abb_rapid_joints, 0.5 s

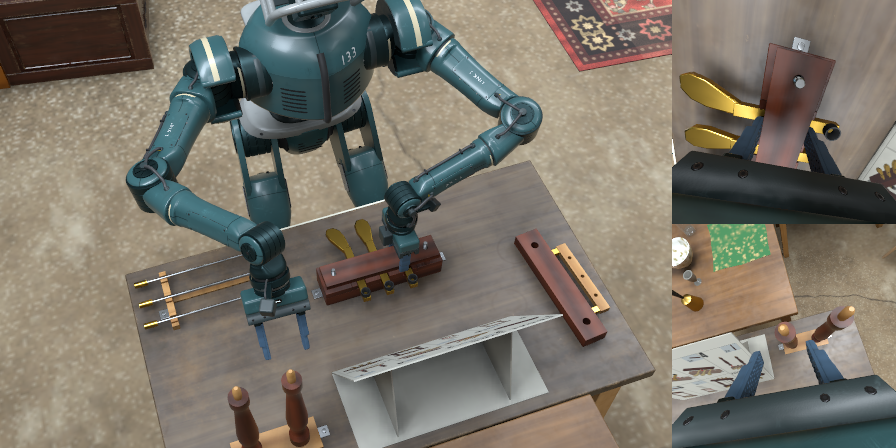R joints 97 35 -80 70 -107 80 37, 666 -241 334, 50 -1 -87, -4 -100 -1, 60. L joints 78 32 -100 110 74 -77 -9, 385 88 63, 1 -1 -100, 100 1 1, 55. Torso joints 327. Base. Camera 1405 -355 1750, -56 16 -82, 31 95 -2
T_ROB_R: MoveAbsJ [96.8,34.9,-80.0,69.6,-107.0,80.4,36.7], vmax, fine, tool0;
T_ROB_R: g_MoveTo 60.0;
T_ROB_L: MoveAbsJ [77.5,31.7,-100.4,109.7,73.7,-77.4,-8.9], vmax, fine, tool0;
T_ROB_L: g_MoveTo 55.2;
Set_torso [326.7];
Set_base [0.0,0.0,0.0];

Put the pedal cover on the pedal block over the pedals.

T_ROB_R: MoveAbsJ [95.3,33.7,-80.4,66.9,-107.7,78.3,35.2], vmax, fine, tool0;
T_ROB_L: MoveAbsJ [77.4,32.1,-100.3,109.8,73.6,-77.0,-9.2], vmax, fine, tool0;
T_ROB_L: g_MoveTo 72.2;
